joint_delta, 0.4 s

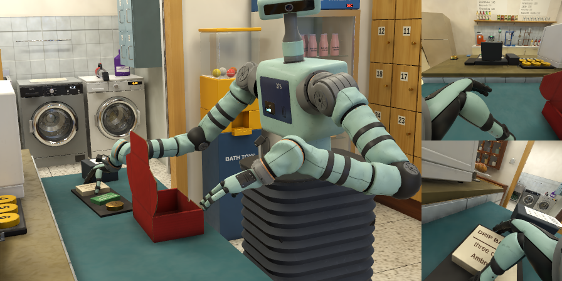R joints 35 28 -10 67 11 -81 128, 620 -423 22, 47 1 -88, 16 -99 7, 81, tips 13 -15 101, 18 94 102, 3 94 103. L joints -8 52 15 126 79 -63 71, 421 325 180, 24 -66 -71, -94 -35 0, 81, tips 13 10 103, 18 -89 104, 3 -90 105. Torso joints 263. Base. Camera 874 1444 588, -35 -91 -21, -93 37 -2

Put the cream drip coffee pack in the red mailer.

R499500500500500501500494t500511504i500487503m500487502 Lt500500500i500500500m500500500
